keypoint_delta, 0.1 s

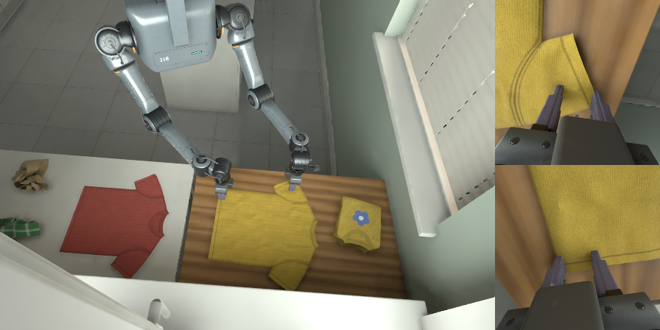R -48 1294 669, 0 100 0, -10 0 -100, 41. L 271 1298 726, 0 100 0, 10 0 100, 43. Base. Camera 2093, 4 84 53, 100 -5 0

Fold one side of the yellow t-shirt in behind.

R500502500 L500502500500500495500500504 B500500500
